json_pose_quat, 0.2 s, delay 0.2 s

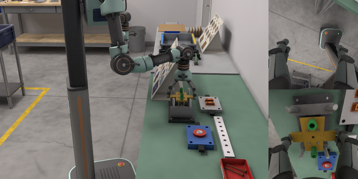R 399 -310 102, -2 0 -100, 94 -34 -2, 115, tips 0 -67 147, 12 66 148, -12 66 148. L 254 370 155, 0 0 -100, 0 -100 0, 126, tips 0 75 145, 12 -74 147, -12 -74 147. Base. Camera -177 -1666 783, 21 89 -40, 97 -24 -2
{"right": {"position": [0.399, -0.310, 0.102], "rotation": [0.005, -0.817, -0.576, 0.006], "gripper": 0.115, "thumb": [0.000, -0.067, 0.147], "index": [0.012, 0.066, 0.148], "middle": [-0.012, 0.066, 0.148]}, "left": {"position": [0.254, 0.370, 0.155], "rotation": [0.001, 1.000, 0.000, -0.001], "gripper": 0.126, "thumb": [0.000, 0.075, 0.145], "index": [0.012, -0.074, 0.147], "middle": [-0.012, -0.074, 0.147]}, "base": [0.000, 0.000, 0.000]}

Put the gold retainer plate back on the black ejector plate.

{"right": {"position": [0.399, -0.310, 0.071], "gripper": 0.100, "thumb": [0.000, -0.050, 0.150], "index": [0.012, 0.053, 0.150], "middle": [-0.012, 0.054, 0.150]}}
